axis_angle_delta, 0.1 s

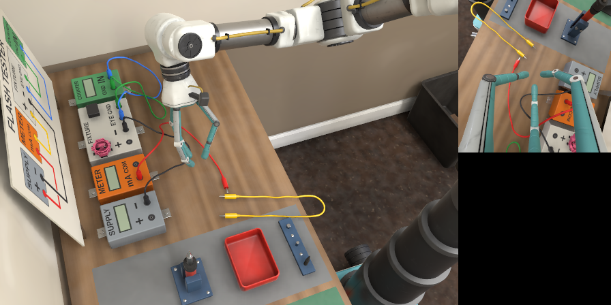R 441 -349 109, -5 45 -89, 99 -6 -8, 29, tips 0 -21 199, 18 10 200, -18 10 200. Base. Camera 577 194 981, -21 -51 -84, -95 31 5

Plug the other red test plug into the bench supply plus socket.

position: -2.0 0.1 -0.1; rotation: 0.14 0.45 -0.88 22.4; gripper: 2.9; thumb: 0.0 0.0 0.0; index: 0.0 0.0 0.0; middle: 0.0 0.0 0.0
base: 0.0 0.0 0.0
